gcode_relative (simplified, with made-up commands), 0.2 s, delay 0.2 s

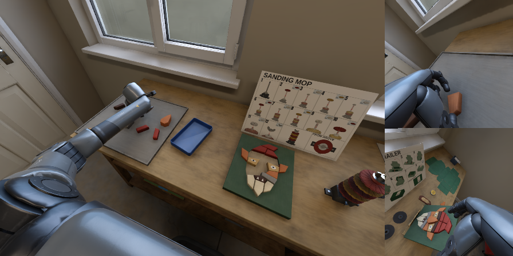R 488 -586 1217, -12 21 -97, -13 -97 -19, 96, tips 17 -13 122, 29 106 123, 6 107 125, -18 107 121. L 596 546 806, 0 0 -100, -49 -87 0, 29, tips 17 -15 109, 27 -77 110, 6 -44 75, -13 -40 67. Base. Head 22 48. Camera 123 29 1378, 62 25 -74, 37 -93 0

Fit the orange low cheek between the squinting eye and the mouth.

T2 G91 G1 X0.6 Y0.4 Z-1.6 A0.0 B0.1 C0.4 S18.7
T2 M100 (thumb) 0.0 -3.9 -0.8
T2 M100 (index) -0.1 3.6 -0.3
